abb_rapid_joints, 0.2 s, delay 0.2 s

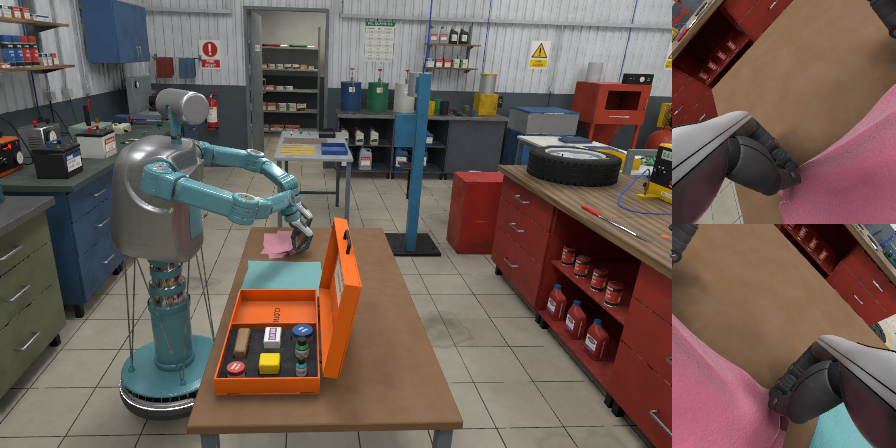R joints 84 14 -92 81 55 -75 73, 546 -25 818, -26 0 -97, 97 0 -26, 0, tips 14 35 124, 20 42 123, 4 46 125. L joints 84 39 -91 94 57 -69 62, 546 177 819, -26 0 -97, -97 1 26, 0, tips 15 -35 125, 19 -48 125, 3 -45 125. Torso joints 260. Base. Camera 592 -1813 1580, 5 94 -34, 100 -5 3
T_ROB_R: MoveAbsJ [84.1,14.1,-91.6,81.4,54.6,-75.0,72.6], vmax, fine, tool0;
T_ROB_R: g_MoveTo 0.0;
T_ROB_R: Set_thumb [14.1,34.6,123.5];
T_ROB_R: Set_index [19.8,42.3,122.6];
T_ROB_R: Set_middle [3.9,46.2,125.0];
T_ROB_L: MoveAbsJ [83.6,38.7,-90.8,94.3,57.2,-68.8,61.7], vmax, fine, tool0;
T_ROB_L: g_MoveTo 0.0;
T_ROB_L: Set_thumb [15.2,-35.0,125.0];
T_ROB_L: Set_index [19.1,-48.2,124.8];
T_ROB_L: Set_middle [3.1,-45.5,124.6];
Set_torso [259.6];
Set_base [0.0,0.0,0.0];

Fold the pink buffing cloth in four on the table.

T_ROB_R: MoveAbsJ [84.1,14.0,-91.6,81.1,54.6,-74.9,72.4], vmax, fine, tool0;
T_ROB_R: g_MoveTo 60.6;
T_ROB_R: Set_thumb [14.7,4.5,124.4];
T_ROB_R: Set_index [22.0,88.0,125.3];
T_ROB_R: Set_middle [3.7,85.3,126.0];
T_ROB_L: MoveAbsJ [83.6,38.6,-90.7,94.1,57.2,-68.7,61.5], vmax, fine, tool0;
T_ROB_L: g_MoveTo 59.8;
T_ROB_L: Set_thumb [15.5,-4.3,123.7];
T_ROB_L: Set_index [21.5,-89.0,125.2];
T_ROB_L: Set_middle [3.3,-85.7,125.7];
Set_base [0.1,-0.1,0.0];
